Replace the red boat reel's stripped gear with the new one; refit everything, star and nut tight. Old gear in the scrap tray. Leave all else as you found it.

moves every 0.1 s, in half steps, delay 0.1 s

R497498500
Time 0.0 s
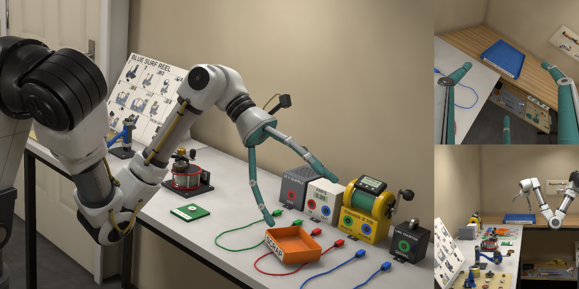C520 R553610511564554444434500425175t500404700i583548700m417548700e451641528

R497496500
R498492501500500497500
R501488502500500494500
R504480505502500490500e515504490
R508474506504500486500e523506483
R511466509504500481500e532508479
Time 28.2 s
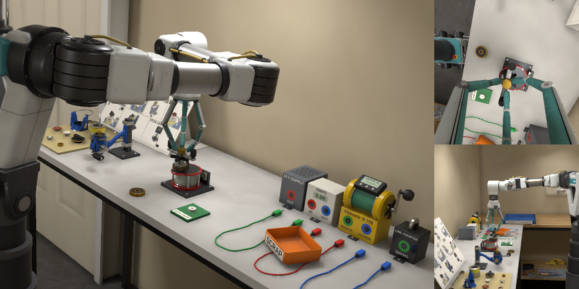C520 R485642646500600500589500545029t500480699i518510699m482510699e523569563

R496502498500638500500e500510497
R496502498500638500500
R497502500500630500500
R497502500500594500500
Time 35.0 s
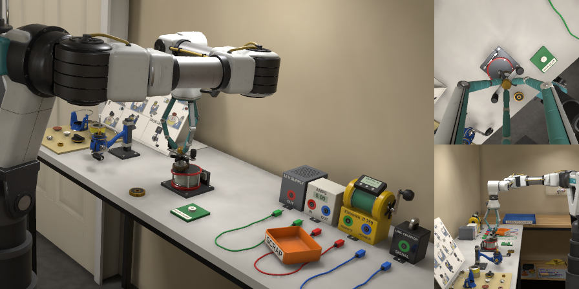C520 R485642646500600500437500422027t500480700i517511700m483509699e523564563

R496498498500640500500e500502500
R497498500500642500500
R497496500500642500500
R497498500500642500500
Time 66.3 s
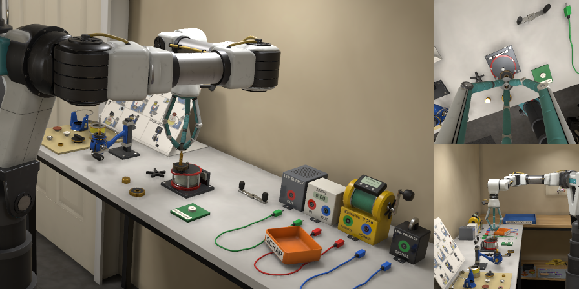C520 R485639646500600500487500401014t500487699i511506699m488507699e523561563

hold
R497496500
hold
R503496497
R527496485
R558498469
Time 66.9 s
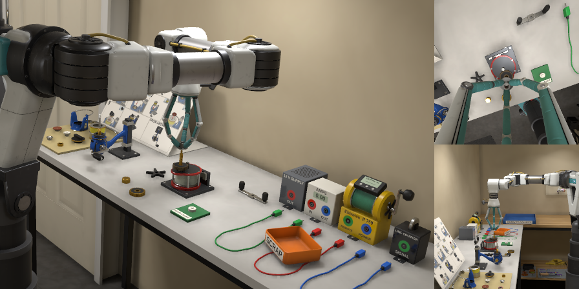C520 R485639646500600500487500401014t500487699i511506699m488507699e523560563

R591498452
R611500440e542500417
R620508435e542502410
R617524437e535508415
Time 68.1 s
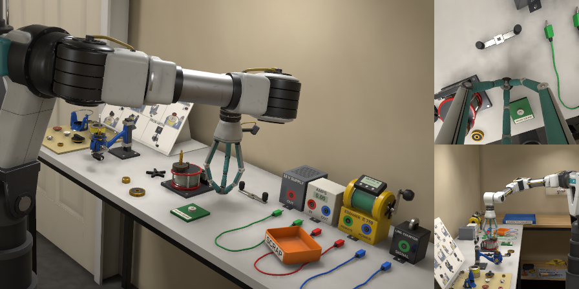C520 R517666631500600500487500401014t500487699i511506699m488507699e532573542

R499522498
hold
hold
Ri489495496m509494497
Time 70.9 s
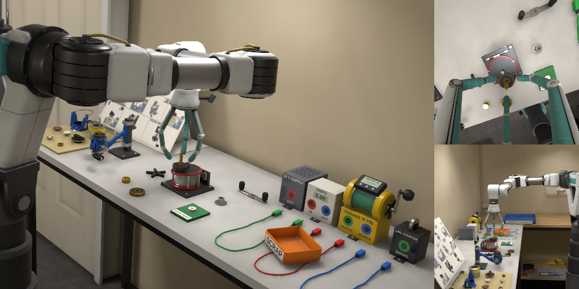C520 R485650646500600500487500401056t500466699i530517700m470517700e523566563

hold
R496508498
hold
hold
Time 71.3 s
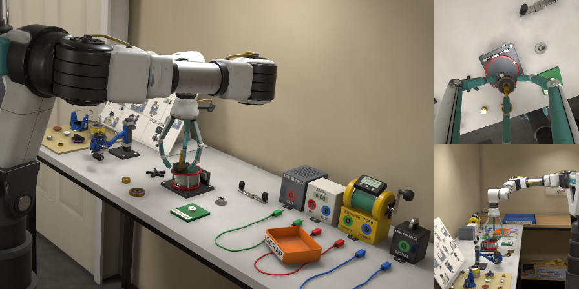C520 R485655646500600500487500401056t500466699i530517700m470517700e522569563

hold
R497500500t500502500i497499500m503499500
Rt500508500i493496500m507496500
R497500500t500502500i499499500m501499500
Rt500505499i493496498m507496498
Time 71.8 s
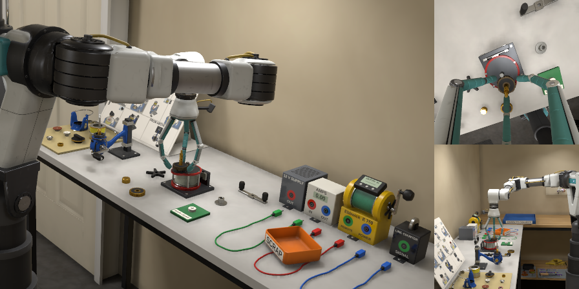C520 R485656646500600500487500401049t500469699i527516700m473516700e522569563

Rt500509498i488493497m512493497
Rt500512497i485491496m515492496
R497494500t500510498
R499488498
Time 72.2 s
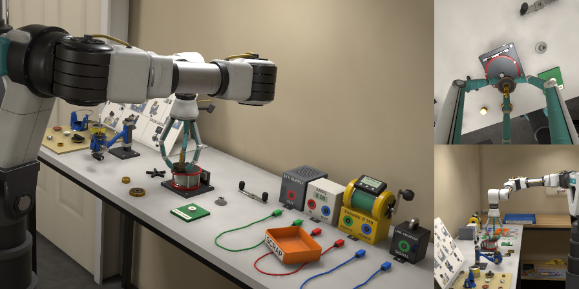C520 R485656646500600500487500401039t500473698i523513699m478513698e522569563

R499472498m512493497
R497456500
R497432500
R497416500e503456500
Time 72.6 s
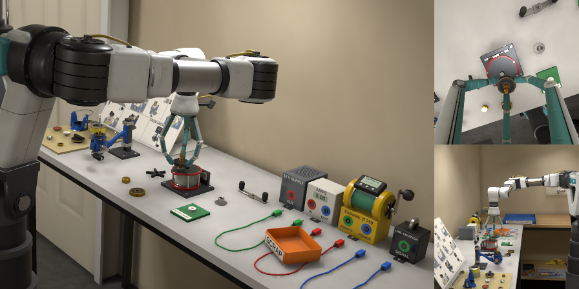C520 R485652646500600500487500401039t500473699i523513699m478513699e523568563

R497422500
R497442500
R499468498
R499484498
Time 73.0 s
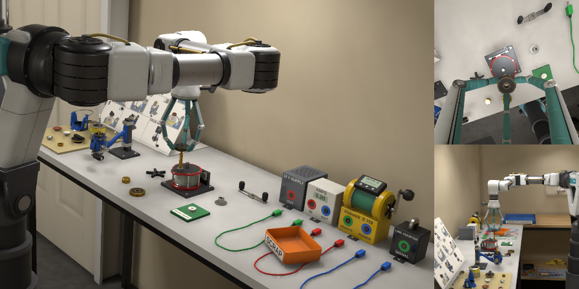C520 R485640646500600500487500401039t500474699i522513699m478513699e523562563

hold
hold
hold
R525498468504512492500
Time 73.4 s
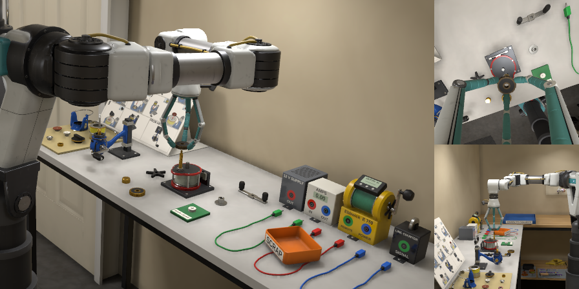C520 R485639646500600500487500401039t500474699i522513699m478513699e523561563

R555498438508526485500
R583500406512538480500
R597502392516544479500
R602506385516546479500e553502364
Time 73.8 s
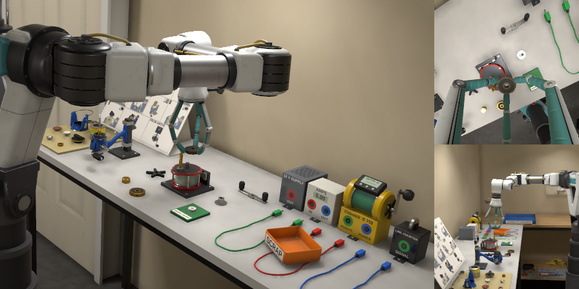C520 R495640637508600504473506404039t500474699i522513699m478513699e528561554

R603508384517546480500e545504358
R603512384517548483500e537508351
R603516384518548484500
R603520384518546487500
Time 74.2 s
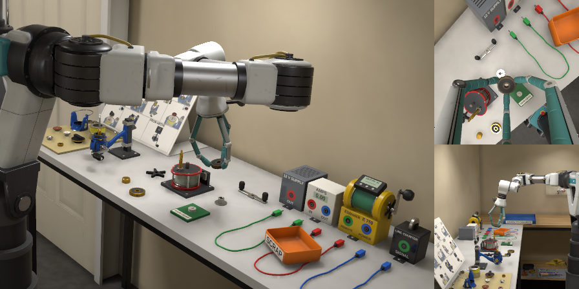C520 R514642618521597510450520415039t500474699i522513699m478513699e536562531

R605524382519546489500
R602526382519546492500
R602530382518546493500
R602532382519546494500
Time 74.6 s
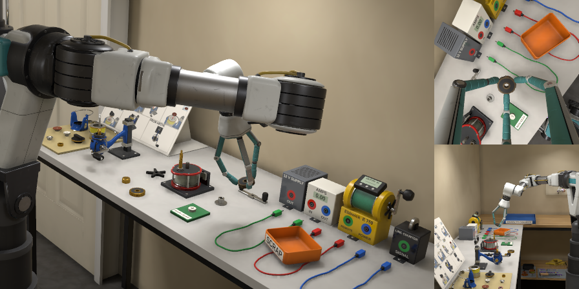C520 R532646599529594514432531434039t500474699i522513699m478513699e538565506

R603532384519544494500
R603532384520544496500
R600532386520542496500
R588528399520538496500
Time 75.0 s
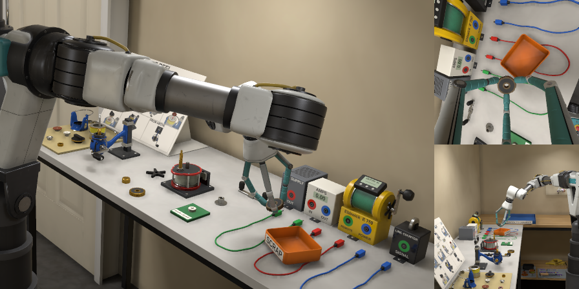C520 R550652581535592516418539457039t500474699i522513699m478513699e534566482

R569522418516530497500
R544512447510520497500
hold
R505500490502504499500
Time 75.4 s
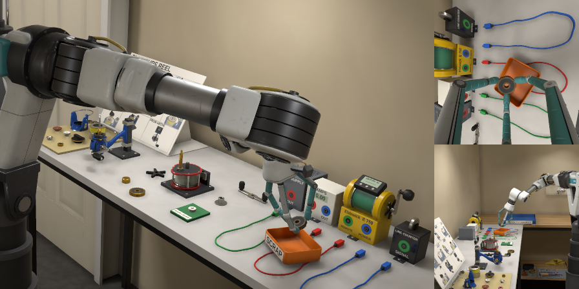C520 R561656568539590518413543474039t500474699i522513699m478513699e528564468

R499496498
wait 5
R497496503
hold
Rm513494496
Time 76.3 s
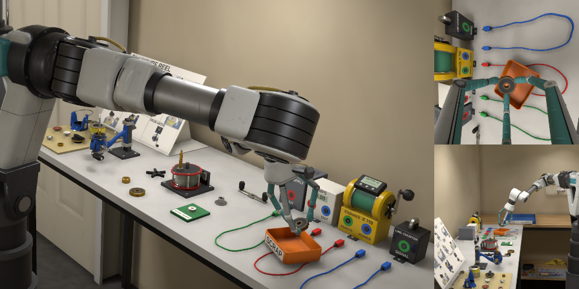C520 R562656568540590518413543475039t500474699i522513699m478513699e527564467

hold
hold
R494520500498500510500
R491544502496500517500
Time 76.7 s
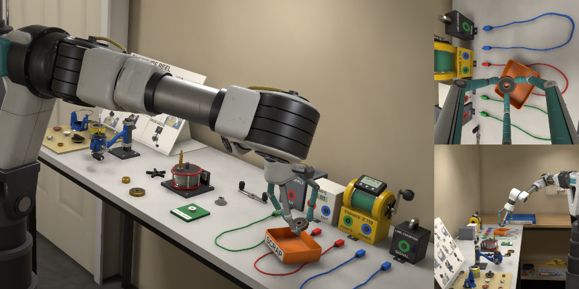C520 R562656568540590518413543475039t500474699i523513699m478513699e528564467

R491564502494500515500
R494568500
R496556498498500504500
R496536498
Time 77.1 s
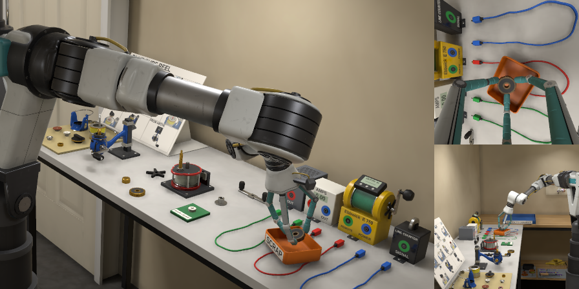C520 R561665568533593516410536474039t500474699i523513699m478513699e529566471

R496518498
hold
hold
hold
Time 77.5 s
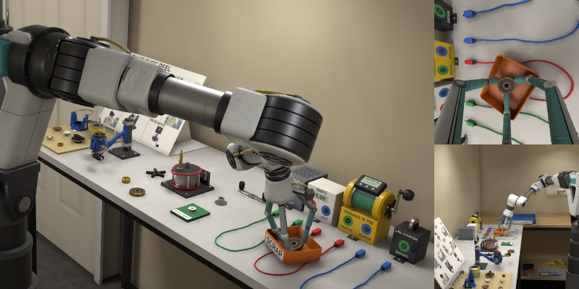C520 R560670568532593516410535474039t500474699i523513699m478513699e530567472

Rt500506498i490494497m509494497
R497494500t500502499i497498499m503498499
Rt500499500i501500500m500501500
R497492500t500499500i501501500m499501500
R497484500t500498500i501501500m498501500
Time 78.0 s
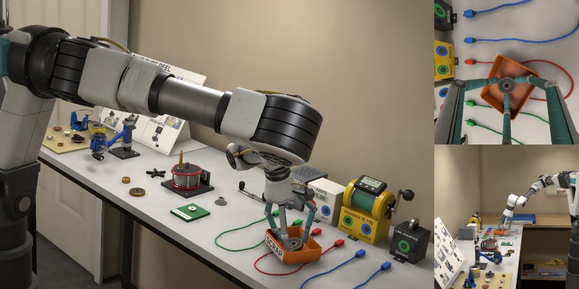C520 R560670568532593516410535474042t500473698i524514699m477514699e530567472

R497472500i502501500m498501500
R497452500m497501500
R491436502t500498500
R463438521500496503500t500498501
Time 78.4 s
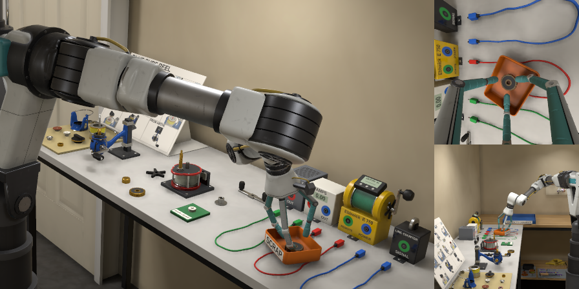C520 R560665568532593516410535474046t500471698i526515699m475515699e529566471

R427450544500494506500i501501500m499500500
R395462565499490508500m499500501e520504546
R376468579499490511500e526504565
R367472584499490511500e529504580
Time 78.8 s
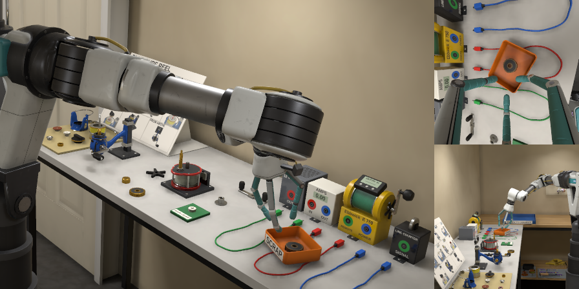C520 R549657576529594517410532471050t500469699i527516699m473516699e530565474

R362478585496490511500e530506598
R361484586496488511500e528506610
R361490586495488512500e522512622
R362496588493488511500e517512635
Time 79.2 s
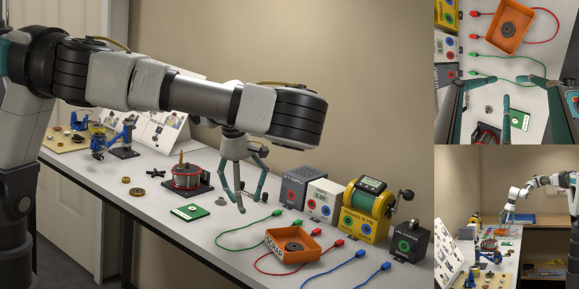C520 R526654590522596517410526465050t500469699i527516699m473516700e535566489

R361500589492490512500
R361508589491490511500
R361512589491490511500
R361518586489490512500
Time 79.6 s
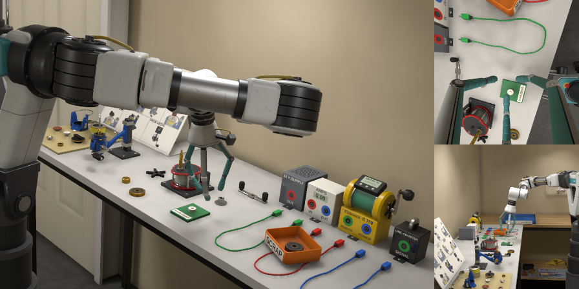C520 R504655604515598513411519459050t500469699i527516699m473516700e538569513

R361522586489490512500e467518653
R362524588489490512500
R362524588488488510500
R362524588489488512500
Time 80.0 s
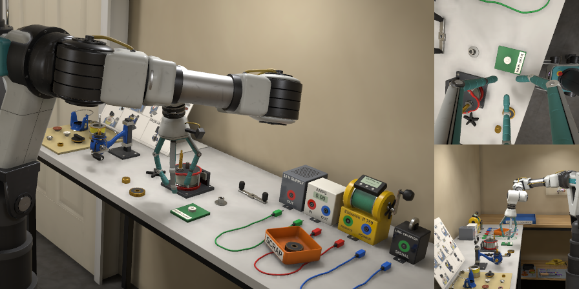C520 R481659619508599507413511453050t500469699i527516699m473516700e533572540

R365524585489490512500
R380522575491492511500
R401518560494492508500
R436510539
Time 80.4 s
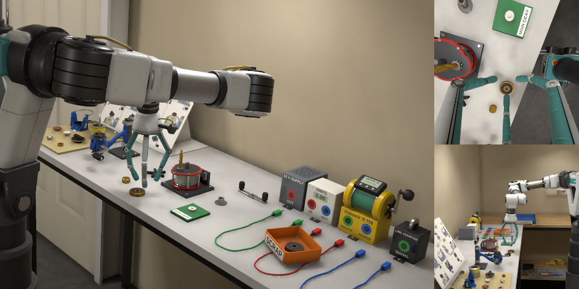C520 R460663632502600501415502447050t500469699i527516699m473516700e522576563

hold
hold
hold
hold
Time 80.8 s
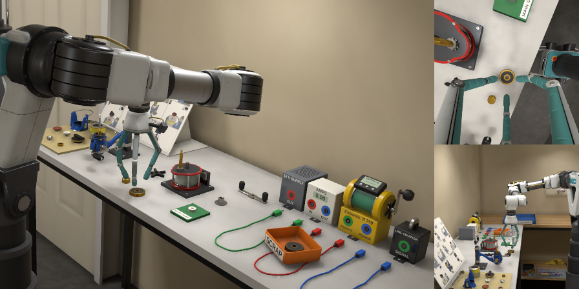C520 R454665635500600500416500446050t500469699i527516699m473516700e516578570

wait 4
R499500498
hold
hold
R505518493t500496500i504502500m496502499
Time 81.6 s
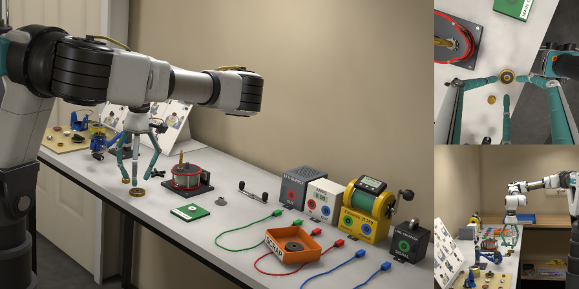C520 R454665635500600500416500446050t500469699i527516699m473516700e517578569

R511538488e505512488
R512548490m497502500e504518489
R506544495
R500530497
